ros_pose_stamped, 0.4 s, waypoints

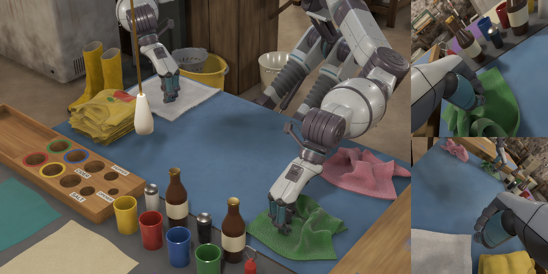R 775 148 890, 0 0 -100, 16 99 0, 4, tips 22 46 153, 30 70 155, 6 70 154. L 859 766 828, -2 0 -100, -98 -20 2, 4, tips 22 -46 153, 29 -70 155, 5 -71 154. Base. Camera 1669 1528 1805, -50 -67 -55, -79 62 -3
right_pose: {position: {x: 0.7745, y: 0.1479, z: 0.8902}, orientation: {x: -0.078, y: -0.997, z: 0.001, w: 0.001}}
right_gripper: {position: 0.0035}
right_thumb: {thumb_x: 0.0216, thumb_y: 0.0462, thumb_z: 0.1528}
right_index: {index_x: 0.0298, index_y: 0.0701, index_z: 0.1549}
right_middle: {middle_x: 0.0061, middle_y: 0.0702, middle_z: 0.1545}
left_pose: {position: {x: 0.8593, y: 0.7657, z: 0.8282}, orientation: {x: 0.773, y: -0.634, z: -0.007, w: 0.004}}
left_gripper: {position: 0.0039}
left_thumb: {thumb_x: 0.0216, thumb_y: -0.0462, thumb_z: 0.1530}
left_index: {index_x: 0.0293, index_y: -0.0704, index_z: 0.1546}
left_middle: {middle_x: 0.0055, middle_y: -0.0707, middle_z: 0.1542}
base: {forward: 0.0000, left: 0.0000, turn_left: 0.000}

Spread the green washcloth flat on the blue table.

right_gripper: {position: 0.0040}
right_thumb: {thumb_x: 0.0214, thumb_y: 0.0455, thumb_z: 0.1534}
right_index: {index_x: 0.0299, index_y: 0.0695, index_z: 0.1546}
right_middle: {middle_x: 0.0061, middle_y: 0.0703, middle_z: 0.1545}
left_pose: {position: {x: 0.8592, y: 0.7658, z: 0.8237}, orientation: {x: 0.773, y: -0.634, z: -0.007, w: 0.004}}
left_gripper: {position: 0.0040}
left_thumb: {thumb_x: 0.0214, thumb_y: -0.0463, thumb_z: 0.1530}
left_middle: {middle_x: 0.0052, middle_y: -0.0701, middle_z: 0.1544}
